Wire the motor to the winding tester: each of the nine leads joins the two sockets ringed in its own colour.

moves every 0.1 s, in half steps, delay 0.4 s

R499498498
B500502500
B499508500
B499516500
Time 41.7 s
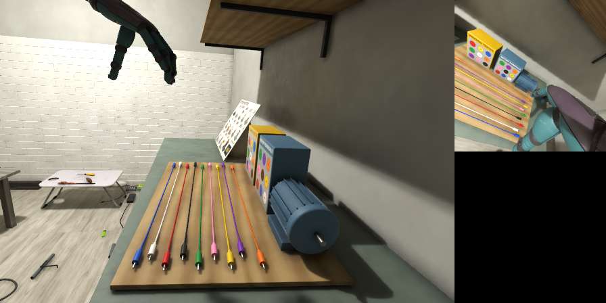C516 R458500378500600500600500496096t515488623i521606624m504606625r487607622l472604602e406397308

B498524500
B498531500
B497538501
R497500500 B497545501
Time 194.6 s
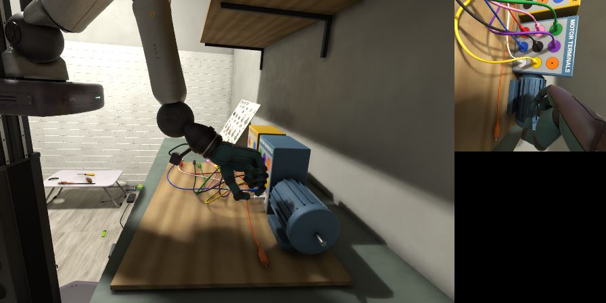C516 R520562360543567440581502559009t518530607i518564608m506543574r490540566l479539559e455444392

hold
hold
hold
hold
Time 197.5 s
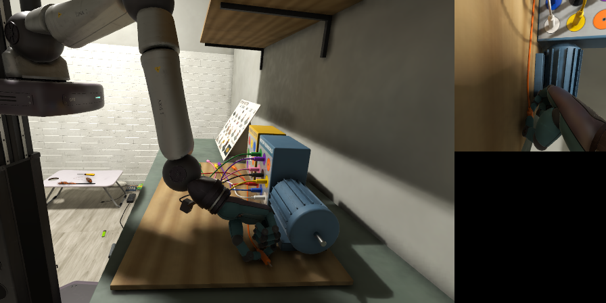C516 R524583347539567437585499552000t517535606i518558607m506543572r490540564l479539558e460463385

Rt505527479m500500497r500500497
Ri507473479m500500497r500500497l500500498
R499498498
R499492498m500500497r500501497l500500498
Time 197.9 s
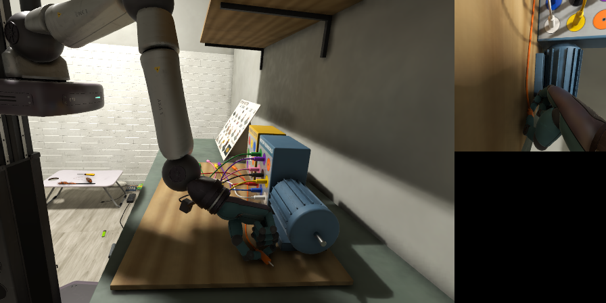C516 R524583347539567437585499552000t517536606i518559608m506543569r490540561l480540554e460463385

R497476502
R493450505t504525479i506474480m500501497l500501499
R487426516499488498500t503522483i505477484r499501498l500501499
R480406531500470497500t502518487i504481488m500500497r499501498l500501498
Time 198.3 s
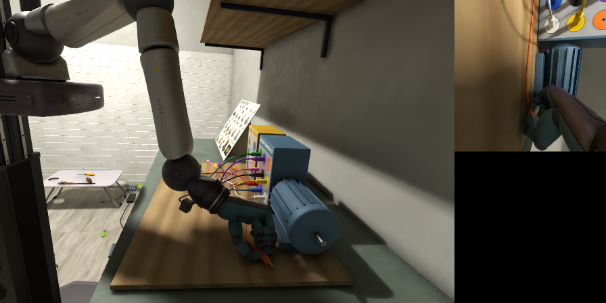C516 R524582347539567437585499552000t518536607i518558608m506544566r491540558l479540553e460463385

R476408546502452496500t501514490i503484491m500501498
R474420557504442495500t502516489i503484490r500501499l500501499
R475438562504438495500t502519486i504482487m500501500r500502500
R477452565505436497500t503522484i505479485
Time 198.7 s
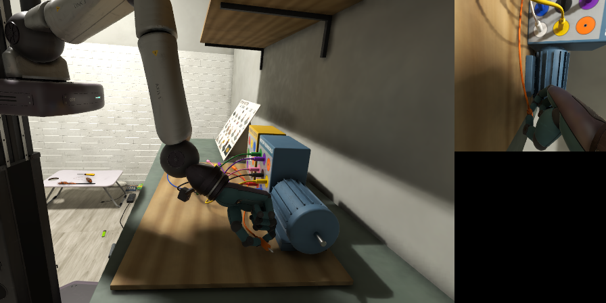C516 R522569351546567441580499561000t518536607i519558608m507544562r490541556l479541550e457452385

R478460566505436497500t503524482i505477483m500500501l500500501
R478468566508436497500t504527479i506475480
R480472570508436497500t504528477i506474479
R481476571506436498500
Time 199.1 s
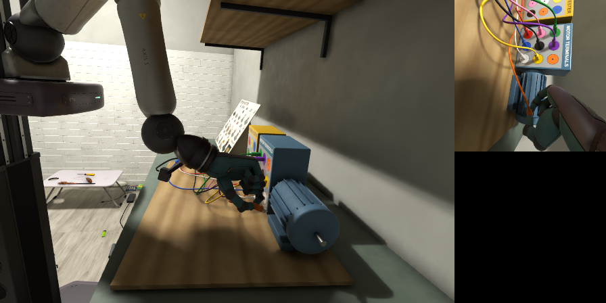C516 R519558363566566463552495585001t518535606i518558608m506545562r490543555l478542550e450442381

R485478576506438498500
R487482582507438500500
R500486590507440500500
R520492598507442500500
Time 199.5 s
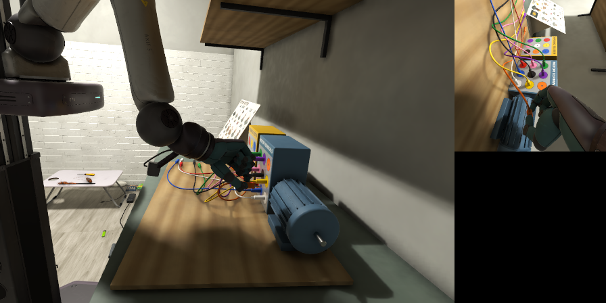C516 R516553376575565493516491598001t518536607i519558608m506545562r490543556l478542551e449441381

R536498587506456501500
R543504558503474500500t503524481i505476482
R534506528t503521484i504480485m500501498r500501498l500501499
R518502509t502517488i503483489
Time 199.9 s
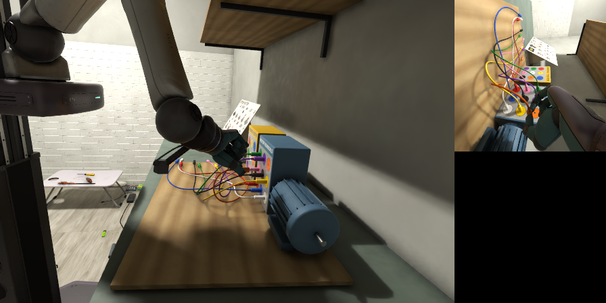C516 R516551391573565520484488598000t518536607i519558608m506545562r490543556l478542551e452443384

Rt501513491i502487492
Rm500500501r499500500
hold
hold
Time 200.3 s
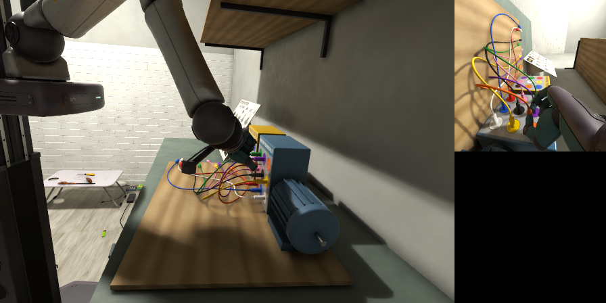C516 R523552399570565529473487595001t518536607i519558608m506546561r490544554l478543550e456448388

Rt503512492m500499501r500500501l501499501
hold
hold
hold
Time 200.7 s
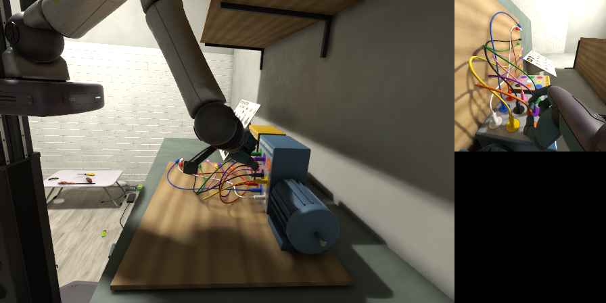C516 R523552399570565529473487595000t517536605i523557608m506546562r489544554l477543550e456448388

R498498501504514499500
R500496500509530499500t503511494i498489493
R500496500512540499500t503510495i498489494
R500494500512540499500i499490494
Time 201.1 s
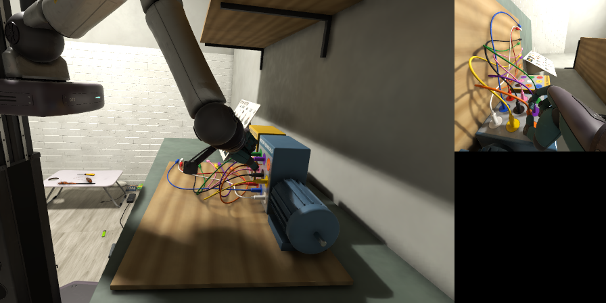C516 R523552399570565529473487595000t517536605i523557608m506545562r490544555l478542551e456448388

R498496501508528501500t503510495i501491495e489488488
hold
Rt502509495i500492496
hold
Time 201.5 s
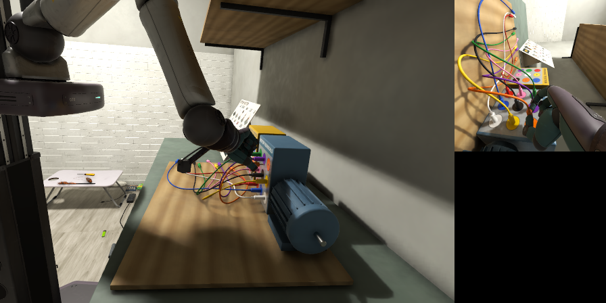C516 R523552399575563518493481598001t519535606i520557608m506545562r490544556l478542551e454445386

Rt501509495i500493496
hold
hold
hold
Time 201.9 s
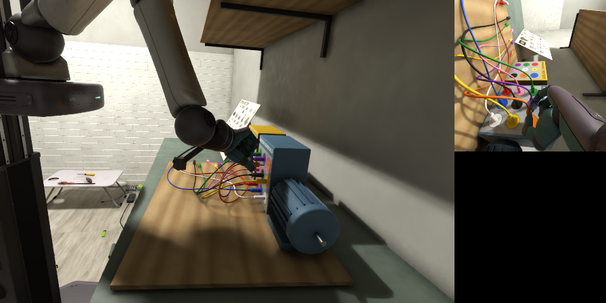C516 R523551399576563515499479598001t519535606i519557608m506545562r490544556l478542551e453444385

hold
hold
hold
hold
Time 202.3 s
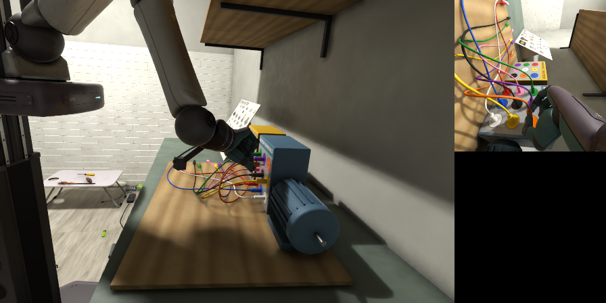C516 R523551399576563515499479598001t519535606i518557608m506545562r490544556l478542551e453444385

hold
R500498500497494500500t501510494i502491495r500499500
R503498500494486499500t501513492i502489493
R506498501494482499500t501514492i502488493
R506498501494482499500t502515491i503487493
R506498498496488501500
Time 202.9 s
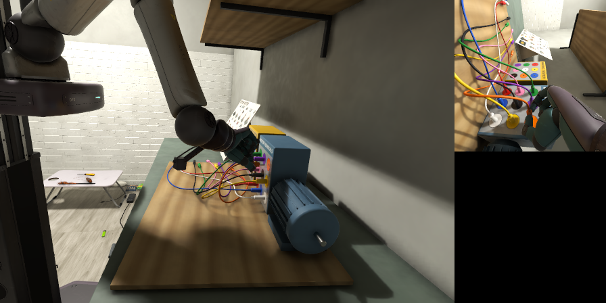C516 R523551399576563515499479598001t519535606i518557608m506545562r490544556l478542551e453444385

R507498500
R508498501t501515491
R508498501
R508498501
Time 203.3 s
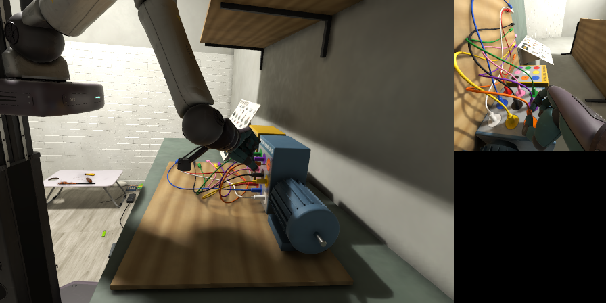C516 R525551399574564520489482598001t519535606i518557608m506545562r490543556l478542551e454446386

R508498501
R506498501
hold
R503500500t501518489i503483490
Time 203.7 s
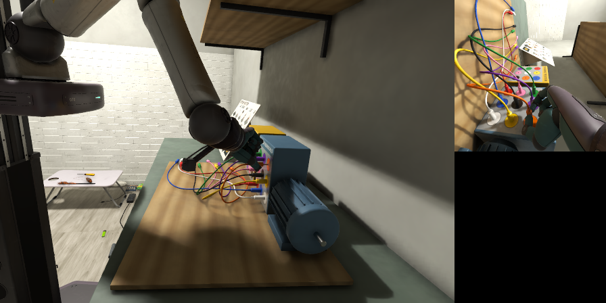C516 R527551399574564521487483598001t519535606i518557608m506545562r490543556l478542551e455446387

Rt502521487i505481487
Rt502523484i505478484
Rt503526482i505476482
hold
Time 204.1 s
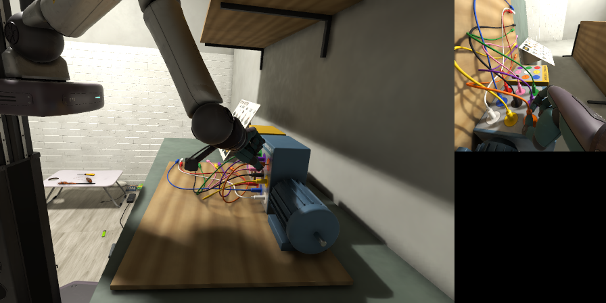C516 R527551399574564521487483598001t519535606i519557608m506545562r490543556l478542551e455447387

R506498501
R511498502t502525482i505477482
R517498503t502523483i505478483
R518500502t502522484i505479484
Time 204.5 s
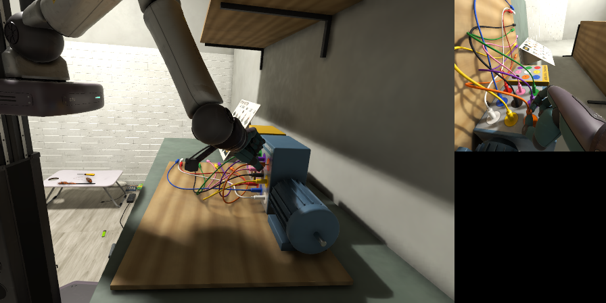C516 R527551399574564521487483598001t519536606i518557609m506545562r490543556l478542551e455447387

R521498502t501522485i504479485
R521498502t500521486i504480486
R518498502
Rt500520487
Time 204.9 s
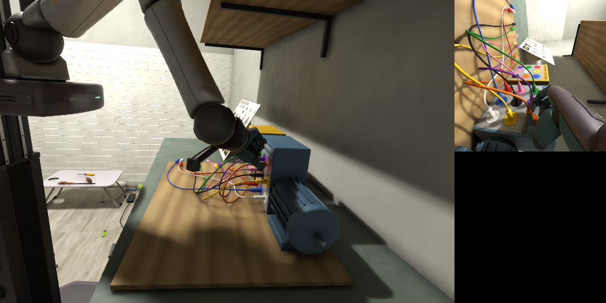C516 R529551399574564521487483598001t520536606i519557608m506545562r490543556l478542551e455448387

hold
hold
hold
hold
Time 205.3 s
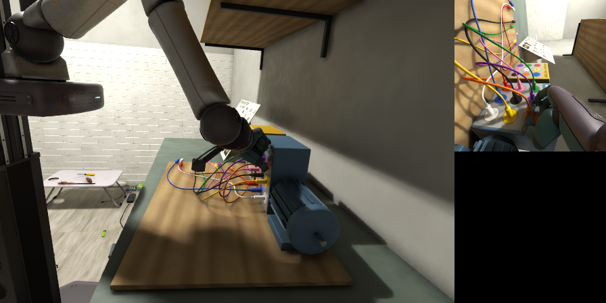C516 R531551399574564521487483598000t520536606i519557609m506545562r490543556l478542551e456449388

hold
R501498502t499513492i502487492
R500498500t500503498i501496498
R498500501t500498500i499501500
